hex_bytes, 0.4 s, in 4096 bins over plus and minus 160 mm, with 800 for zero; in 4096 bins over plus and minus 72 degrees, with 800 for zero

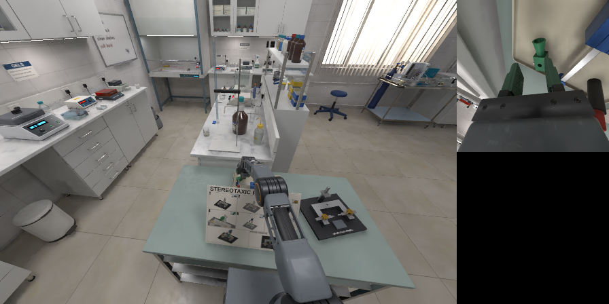R 89 761 696, -12 92 38, 28 40 -87, 40. Base. Camera 830, 0 63 77, 100 0 0

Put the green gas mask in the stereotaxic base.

7FE80F8368058017F6933800800800
